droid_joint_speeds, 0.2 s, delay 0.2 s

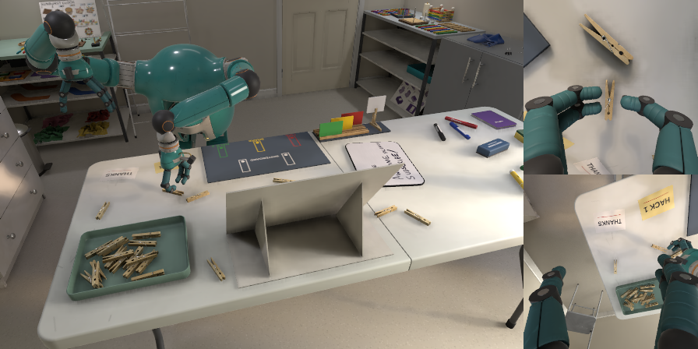R joints 144 68 -71 83 -68 115 143, 527 -203 1035, 0 0 -100, 0 100 0, 126, tips 0 -75 146, 12 74 147, -12 74 147. L joints 132 43 -93 76 -75 80 37, 596 42 773, 1 0 -100, 93 -38 1, 23, tips 0 21 129, 12 -19 130, -12 -19 130. Torso joints 283. Base. Camera 1526 331 1451, -82 -1 -57, 1 100 -3

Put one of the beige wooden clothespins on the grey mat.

[0.00, 0.00, 0.00, 0.00, 0.00, 0.00, 0.00, 0.00, 0.000, 0.000, 0.000, 0.000, 0.000, 0.000, 0.000, 0.000, 0.000, -0.03, -0.01, -0.01, -0.02, -0.02, -0.03, 0.01, 0.80, 0.000, 0.000, 0.000, 0.000, 0.000, 0.000, 0.000, 0.000, 0.000, 0.000, 0.000, 0.000, 0.00]
